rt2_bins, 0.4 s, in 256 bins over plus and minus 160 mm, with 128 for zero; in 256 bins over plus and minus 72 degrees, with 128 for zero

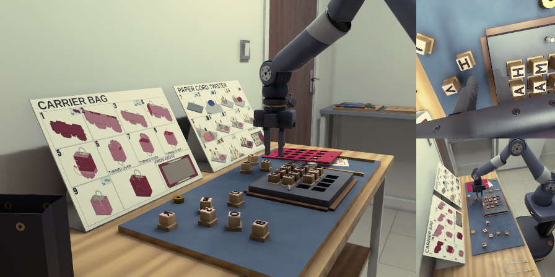R 558 -174 84, -1 1 -100, -99 -11 1, 28. Base. Camera 154 784 337, 54 -82 -20, -84 -55 -1

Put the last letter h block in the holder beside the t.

0 150 114 115 128 128 130 191 128 128 128
